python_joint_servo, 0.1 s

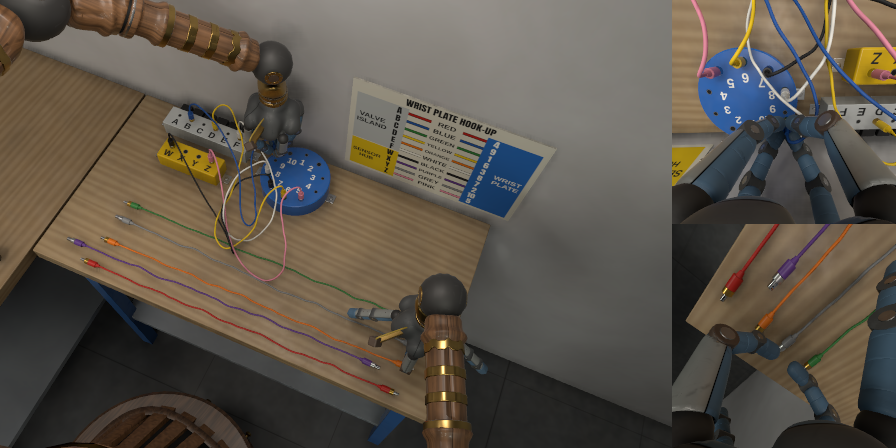R joints 69 53 -98 99 52 -89 21, 616 -362 40, 0 0 -100, 98 21 0, 21, tips 0 -21 163, 144 0 159, 0 20 163, -146 0 157. L joints 21 90 -125 70 103 -58 13, 793 153 106, -1 2 -100, -84 53 2, 7, tips 0 16 178, 11 0 182, 0 -10 178, -16 0 179. Torso joints 511. Base. Camera 214 -379 1243, 39 23 -89, 59 -81 5
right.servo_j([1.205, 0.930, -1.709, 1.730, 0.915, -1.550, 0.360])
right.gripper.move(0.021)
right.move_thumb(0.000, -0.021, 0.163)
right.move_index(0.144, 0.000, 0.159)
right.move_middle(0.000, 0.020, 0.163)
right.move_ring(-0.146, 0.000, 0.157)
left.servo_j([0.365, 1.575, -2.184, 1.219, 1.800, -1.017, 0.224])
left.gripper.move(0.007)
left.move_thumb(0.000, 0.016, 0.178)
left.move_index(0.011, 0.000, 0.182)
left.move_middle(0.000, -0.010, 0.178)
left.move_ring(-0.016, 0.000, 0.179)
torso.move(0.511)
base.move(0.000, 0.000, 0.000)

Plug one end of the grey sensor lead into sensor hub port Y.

right.servo_j([1.205, 0.926, -1.712, 1.720, 0.910, -1.543, 0.354])
right.gripper.move(0.022)
right.move_index(0.146, 0.000, 0.158)
right.move_middle(0.000, 0.020, 0.162)
left.servo_j([0.368, 1.568, -2.179, 1.213, 1.804, -1.016, 0.214])
left.gripper.move(0.000)
left.move_thumb(0.000, 0.002, 0.170)
left.move_index(-0.018, 0.000, 0.163)
left.move_middle(0.000, 0.012, 0.164)
left.move_ring(0.007, 0.000, 0.165)
